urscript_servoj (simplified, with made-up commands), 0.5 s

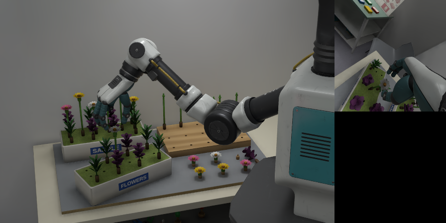R joints 49 6 80 34 -101 -45, 614 -189 228, 5 -2 -100, 58 82 1, 44, tips 15 17 124, 24 76 125, 6 77 125, -10 41 66, -21 39 59. Torso joints 376. Base. Camera -163 1013 989, 40 -79 -46, -90 -44 -2
servoj([0.8551, 0.0988, 1.3896, 0.5979, -1.7550, -0.7784])
rq_move(137)
set_thumb([0.015, 0.017, 0.124])
set_index([0.024, 0.076, 0.125])
set_middle([0.006, 0.077, 0.125])
set_ring([-0.010, 0.041, 0.066])
set_little([-0.021, 0.039, 0.059])
set_torso([0.376])
set_base([0.000, 0.000, 0.0000])

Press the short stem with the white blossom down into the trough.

servoj([0.8946, 0.0455, 1.2951, 0.5434, -1.7035, -0.8010])
rq_move(138)
set_index([0.025, 0.076, 0.125])
set_ring([-0.010, 0.041, 0.067])
set_base([0.000, 0.000, 0.0001])
